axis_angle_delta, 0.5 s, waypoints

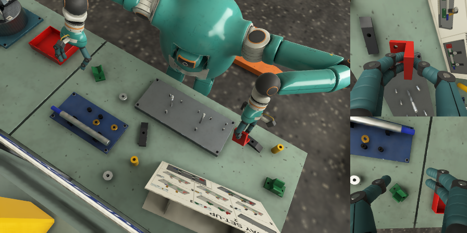R 399 -398 1041, 33 -17 -93, 1 -98 18, 64, tips 0 -42 145, 12 40 147, -12 40 147. L 407 299 991, 35 6 -94, 84 -47 28, 8, tips 0 13 145, 12 -12 147, -12 -12 146. Camera 803 106 1766, -43 -7 -90, -36 93 9

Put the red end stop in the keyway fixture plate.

right position: 0.0 0.0 0.0; thumb: 0.0 0.0 0.0; index: 0.0 0.1 0.0; middle: 0.0 0.1 0.0
left position: -2.9 -3.1 0.0; rotation: 0.20 0.32 -0.93 32.2; gripper: 0.0; thumb: 0.0 -3.1 -1.9; index: 0.0 2.6 -1.4; middle: 0.0 2.6 -1.4
